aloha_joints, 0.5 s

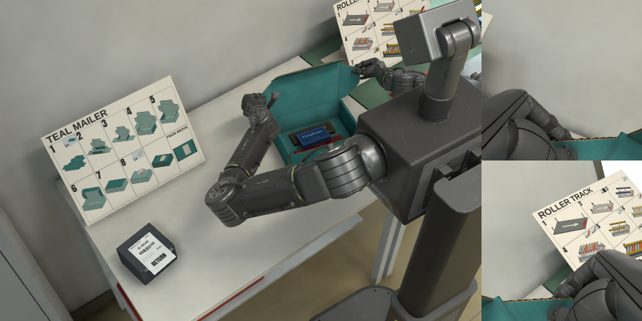R joints 19 57 -47 118 -15 -52 150, 549 -230 196, 70 55 -46, 62 -79 0, 0, tips 13 34 103, 17 43 105, 5 45 105, -10 49 101, -24 42 92. L joints 42 41 -65 102 -4 -39 138, 606 82 196, 46 -76 -46, -86 -51 0, 0, tips 13 -32 104, 18 -41 105, 5 -43 104, -10 -45 101, -25 -42 92. Torso joints 864. Base. Camera -486 723 1391, 58 -29 -76, -50 -86 -5
[0.726, 0.710, -1.128, 1.775, -0.062, -0.681, 2.401, 0.00, 0.013, -0.032, 0.104, 0.018, -0.041, 0.105, 0.005, -0.043, 0.104, -0.010, -0.045, 0.101, -0.025, -0.042, 0.092, 0.336, 0.987, -0.819, 2.060, -0.254, -0.910, 2.625, 0.00, 0.013, 0.034, 0.103, 0.017, 0.043, 0.105, 0.005, 0.045, 0.105, -0.010, 0.049, 0.101, -0.024, 0.042, 0.092, 0.864, 0.000, 0.000, 0.000]

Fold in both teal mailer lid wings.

[0.602, 0.591, -1.071, 1.894, -0.269, -1.033, 2.494, 0.00, 0.019, -0.073, 0.077, 0.015, -0.019, 0.092, 0.004, -0.031, 0.097, -0.010, -0.041, 0.099, -0.021, -0.040, 0.091, 0.245, 0.753, -0.764, 2.134, -0.421, -1.267, 2.573, 0.00, 0.019, 0.070, 0.079, 0.016, 0.019, 0.091, 0.004, 0.034, 0.098, -0.010, 0.047, 0.100, -0.023, 0.041, 0.091, 0.866, 0.000, 0.000, 0.000]
